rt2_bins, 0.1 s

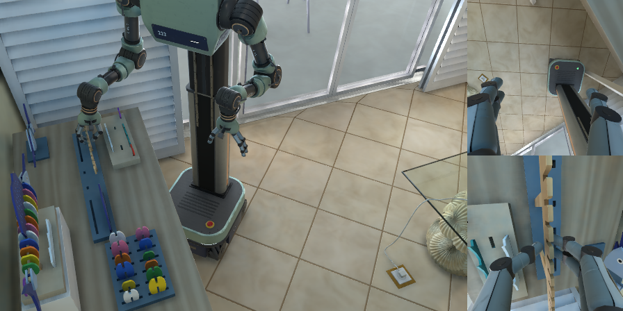R 396 -313 142, 15 -15 -98, 69 -69 21, 12, tips 0 -12 145, 12 17 147, -12 17 147. L 260 259 219, 0 0 -100, 0 -100 0, 126, tips 0 75 145, 12 -74 147, -12 -74 147. Base. Camera 1342 720 1375, -65 -26 -72, -40 92 3

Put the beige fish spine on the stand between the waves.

0 128 128 128 128 128 128 231 128 128 128 128 128 128 128 128 128 128 128 128 128 128 128 0 128 128 128 128 128 128 128 128 128 128 128 128
